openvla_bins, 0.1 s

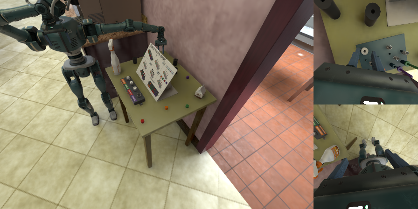R -659 -427 1007, -1 62 78, -94 26 -21, 110. L 43 -522 1487, 3 86 51, -99 8 -8, 33. Base. Camera 907, 1 -62 -78

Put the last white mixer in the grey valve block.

128 128 128 128 128 128 255 128 128 128 128 128 128 77 128 128 128
